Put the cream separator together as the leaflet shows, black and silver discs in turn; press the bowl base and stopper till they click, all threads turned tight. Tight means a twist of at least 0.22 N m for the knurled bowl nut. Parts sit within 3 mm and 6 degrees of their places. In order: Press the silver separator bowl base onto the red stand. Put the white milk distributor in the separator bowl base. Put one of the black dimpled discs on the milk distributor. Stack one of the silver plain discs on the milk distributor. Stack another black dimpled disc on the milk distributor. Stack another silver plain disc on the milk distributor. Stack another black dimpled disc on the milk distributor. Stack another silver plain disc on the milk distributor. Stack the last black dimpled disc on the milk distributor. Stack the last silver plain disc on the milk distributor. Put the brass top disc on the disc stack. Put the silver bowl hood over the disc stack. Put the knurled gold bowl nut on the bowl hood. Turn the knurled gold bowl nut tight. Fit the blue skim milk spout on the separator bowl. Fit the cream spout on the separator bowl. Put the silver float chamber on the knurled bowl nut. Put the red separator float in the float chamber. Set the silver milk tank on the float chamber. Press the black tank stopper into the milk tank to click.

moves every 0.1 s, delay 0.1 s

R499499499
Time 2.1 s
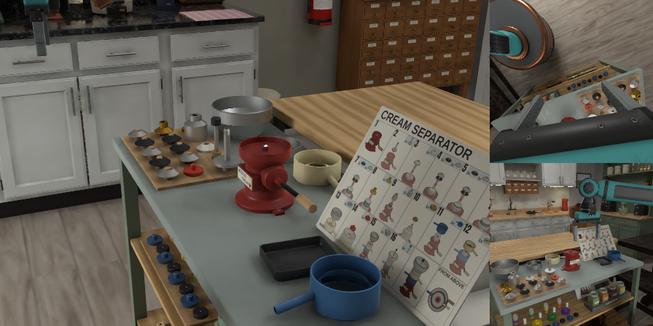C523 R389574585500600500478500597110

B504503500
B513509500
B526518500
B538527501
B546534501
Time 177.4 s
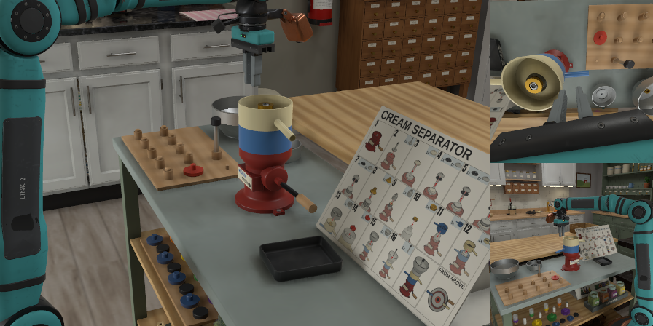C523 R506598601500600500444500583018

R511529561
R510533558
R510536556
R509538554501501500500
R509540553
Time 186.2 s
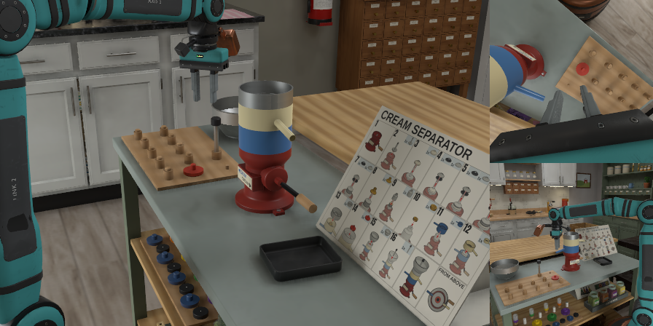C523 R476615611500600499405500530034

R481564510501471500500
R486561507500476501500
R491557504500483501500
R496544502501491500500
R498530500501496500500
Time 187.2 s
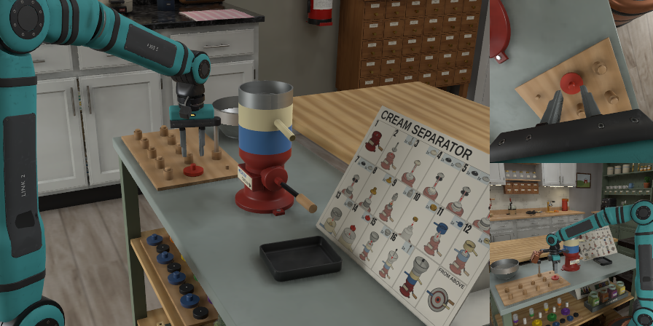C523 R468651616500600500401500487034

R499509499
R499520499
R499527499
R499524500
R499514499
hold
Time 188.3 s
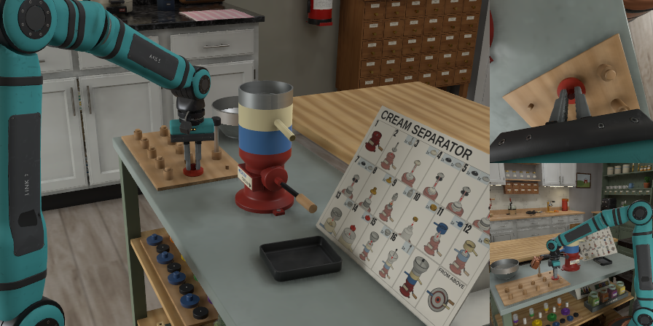C523 R468660616500600500401500487013

hold
hold
R499488499
R499476499
R500458499
R501445499
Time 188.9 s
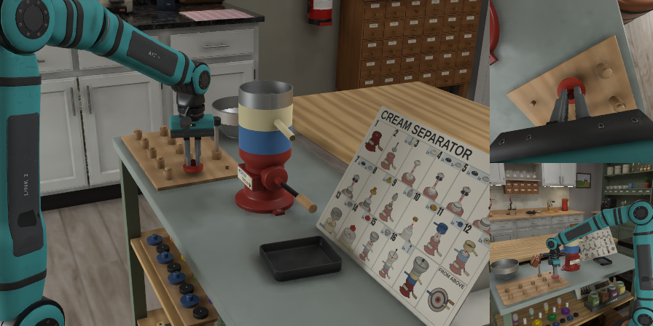C523 R468656616500600500401500487013

R502437497
R503434496
R506434494
R508435492
R512436490
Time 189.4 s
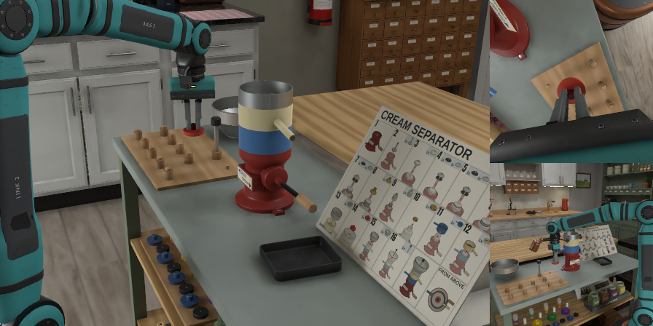C523 R469629615500600500401500487013

R514436488
R518438485
R521441482
R526445478
R530449474
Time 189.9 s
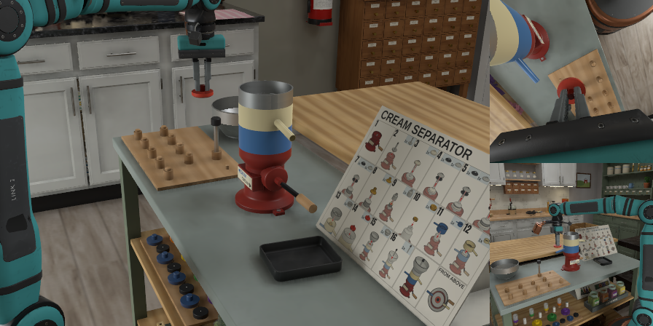C523 R475605610500600500401500487013

R536455470
R540462466
R545471463
R547480461
R549492460
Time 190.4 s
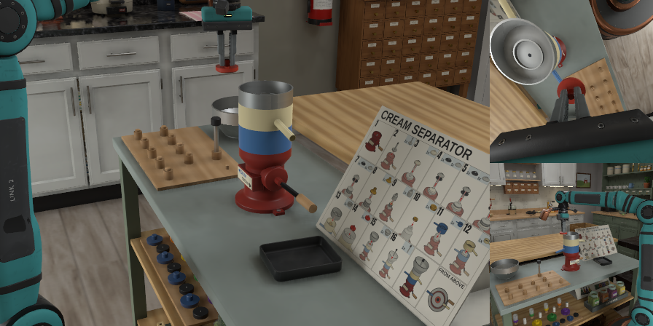C523 R493585595499600500401499487013

R548502460
R543514464
R535523471
R522526482
R510523491
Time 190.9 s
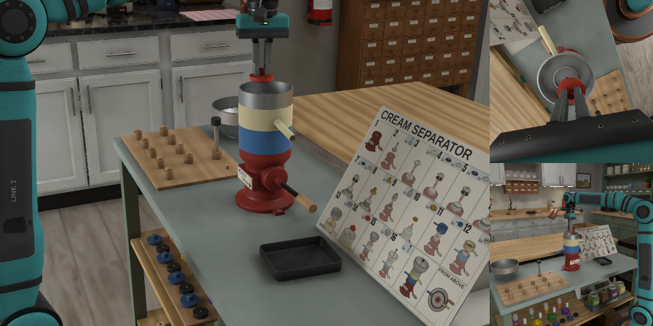C523 R512589580499600500401499487013

R502514496
hold
hold
hold
R499504499
R499509499
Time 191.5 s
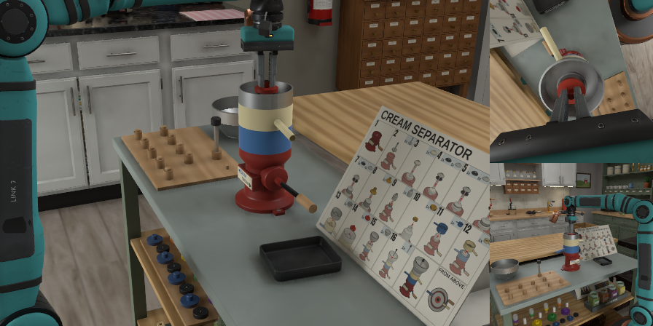C523 R513594579500600500401500487013

R499512499
R499510499
R499506499
hold
hold
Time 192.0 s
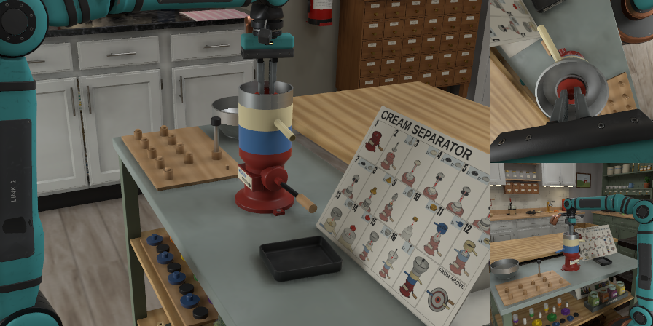C523 R513599579500600500401500487013

hold
R499499499500500500521
hold
hold
hold
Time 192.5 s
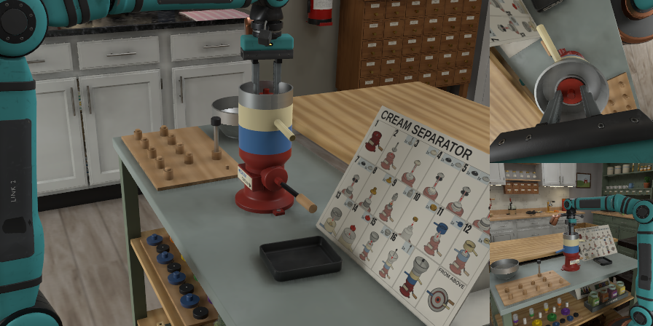C523 R513599579500600500401500487034

R499496500
R498486503
R496474510501499500486
R491470526501498500500
R486473543500496500500
R483484556500495500500
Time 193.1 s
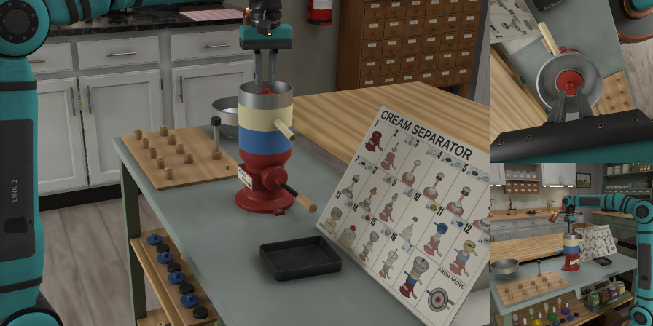C523 R512593582500600500401500487020

R481494562500494500500
R480503562500493500500
R480508562500493500500
R480512562501493500500
R481515561501493500500
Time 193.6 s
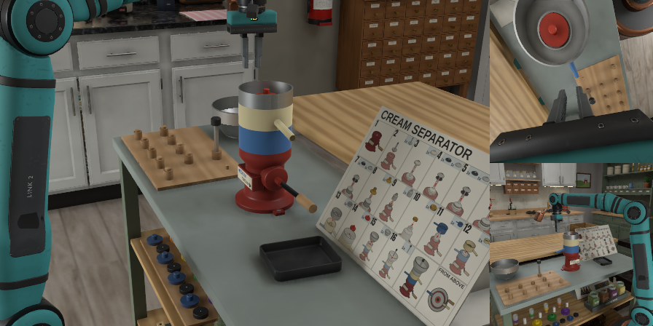C523 R505590609500600499403500478020

R481517560501493500500
R481519560501493500500
R481521559501493500500
R481522559501493500500
R482524558501493500500
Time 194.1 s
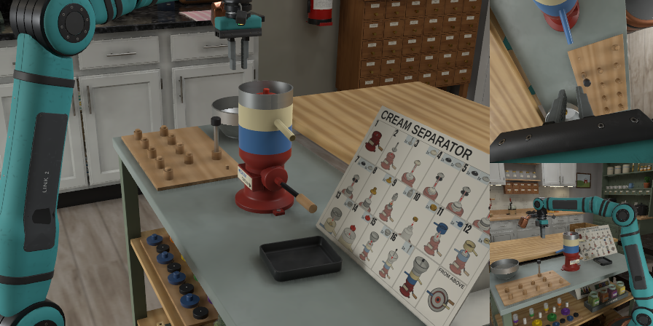C523 R497598636500600499405500468020

R482524558501493501500
R482526557500493501500
R482527556500493500500
R482530555501493500500
R483531554501493500500
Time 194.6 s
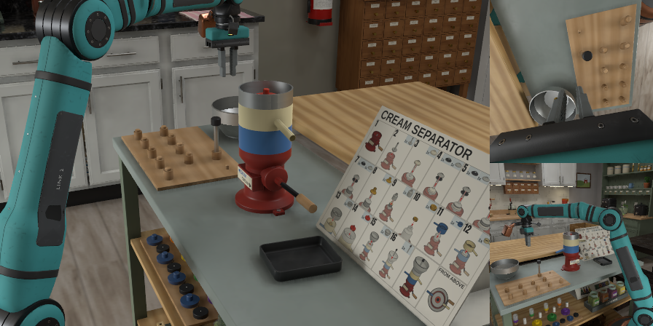C523 R490610661500600499409499458020

R483534553501493500500
R484536550500494500500
R485539543
R489538534501497500500
R493533521
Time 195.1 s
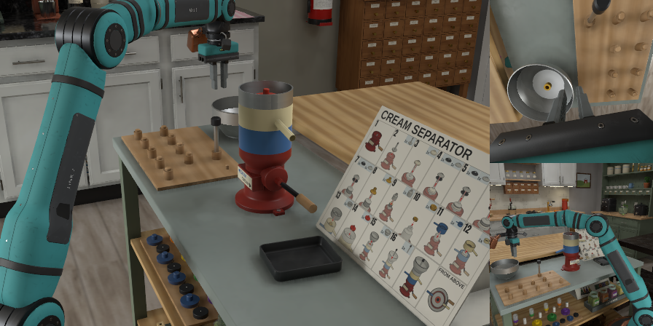C523 R483625684500600499414500449020

R496524510
R498513502
hold
hold
hold
